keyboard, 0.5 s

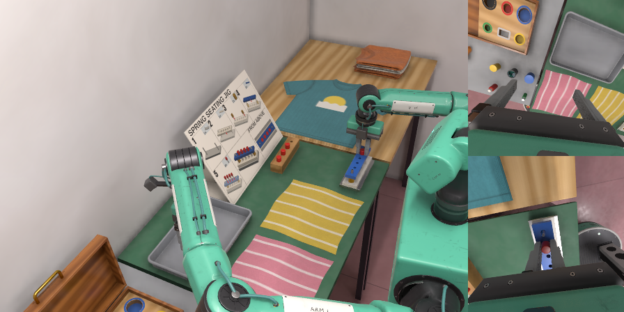R 369 1123 1417, 0 100 -1, 88 -1 -48, 17. L -157 940 907, 0 100 0, 34 0 94, 110. Base. Camera 1200, -4 62 78, 100 6 0

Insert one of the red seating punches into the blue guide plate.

R> w1 z19
